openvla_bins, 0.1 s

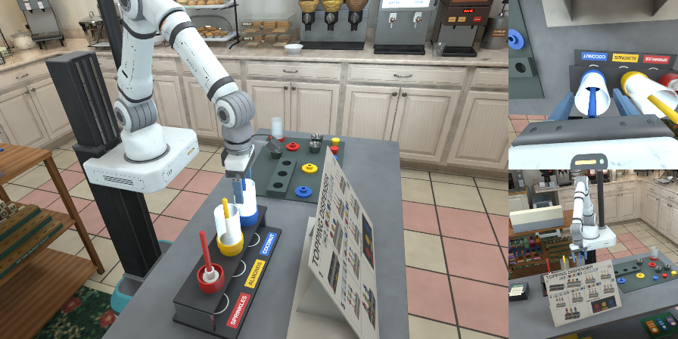R -28 52 837, 6 83 55, -22 55 -81, 74. Base. Camera 690, -6 -84 -54

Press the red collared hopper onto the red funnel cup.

128 128 128 128 128 128 171 128 128 128
